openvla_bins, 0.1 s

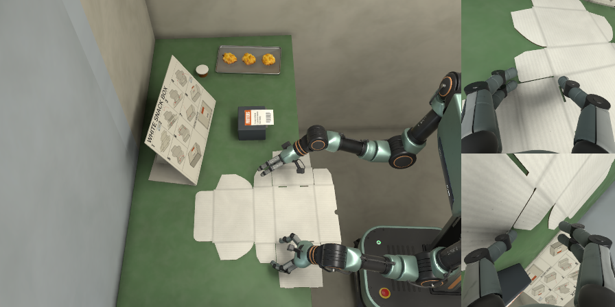R 140 57 1808, -70 48 53, -51 18 -84, 67, tips 0 -43 145, 12 40 147, -12 40 147. L 168 339 1635, -63 11 77, 29 -89 36, 66, tips 0 42 145, 12 -41 147, -12 -43 147. Base. Camera 2368, -6 -55 -83

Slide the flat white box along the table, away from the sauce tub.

128 128 128 128 128 128 153 128 128 128 128 128 128 128 128 128 128 128 128 128 128 128 130 128 128 128 128 128 128 128 128 128 128 128 128
